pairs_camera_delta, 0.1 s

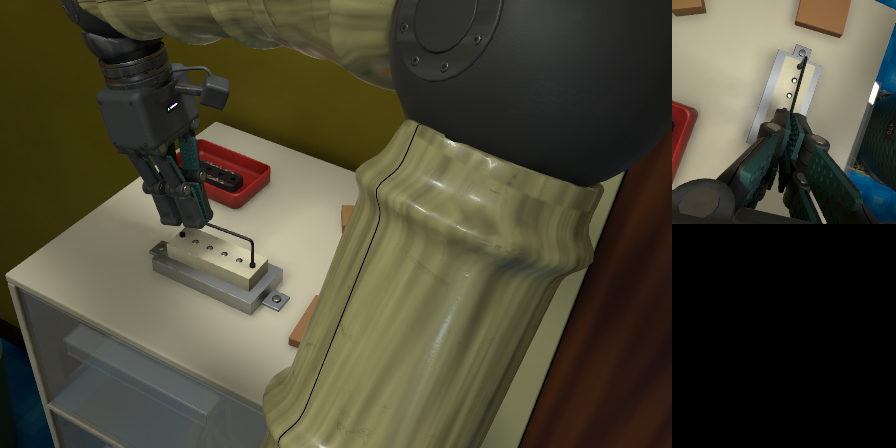R -160 -16 774, 18 84 52, -43 54 -73, 2. Camera 1446, 7 -78 -63

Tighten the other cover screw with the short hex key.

position x=+13 y=-12 z=+15 rotation rx=-0.7 ry=+12.2 rz=+9.5 grip=-2
